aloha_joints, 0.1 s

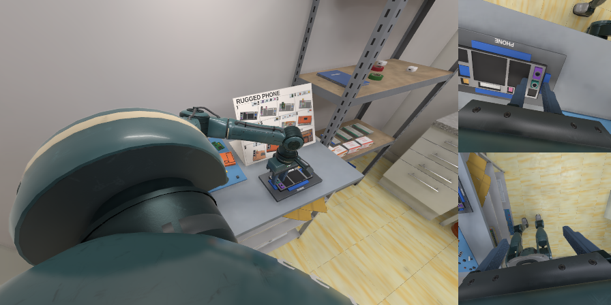R joints 121 41 -89 119 -59 97 -100, 328 -130 370, 0 0 -100, 0 -100 0, 110. L joints 51 55 -66 95 68 -83 -60, 453 314 37, 0 1 -100, -99 11 0, 30. Torso joints 480. Base. Head 58 43. Camera 73 70 563, 39 62 -68, 85 -53 0
[0.887, 0.969, -1.151, 1.661, 1.182, -1.447, -1.048, 0.27, 2.109, 0.724, -1.550, 2.085, -1.031, 1.693, -1.742, 1.00, 0.480, 0.000, 0.000, 0.000, 1.015, 0.749]

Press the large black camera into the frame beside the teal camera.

[0.900, 0.983, -1.141, 1.683, 1.196, -1.469, -1.044, 0.27, 2.109, 0.724, -1.550, 2.086, -1.031, 1.692, -1.741, 1.00, 0.480, 0.000, 0.000, 0.000, 1.015, 0.749]
